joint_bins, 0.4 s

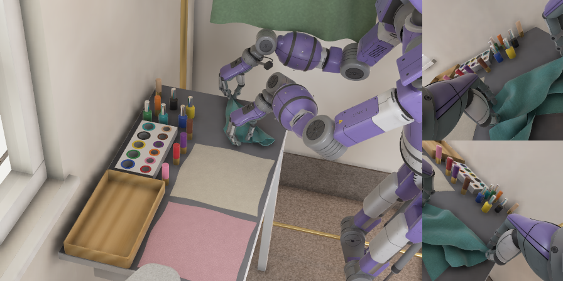R joints 31 24 1 88 32 -66 -13, 518 -311 33, -1 0 -100, 98 18 -1, 0, tips 16 34 124, 20 49 125, 4 47 125, -13 47 121. L joints 61 -4 -77 71 5 -84 86, 472 -118 16, 0 0 -100, -98 -21 0, 19, tips 14 -26 125, 21 -61 125, 4 -59 126, -12 -57 122. Torso joints 494. Base. Camera 477 1466 1281, 4 -78 -63, -100 -9 4

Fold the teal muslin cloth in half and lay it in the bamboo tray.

128 128 128 128 128 128 128 0 128 128 128 128 128 128 128 128 128 128 128 128 128 128 128 128 128 128 128 29 128 128 128 128 133 128 128 134 128 128 134 128 128 128 128 128
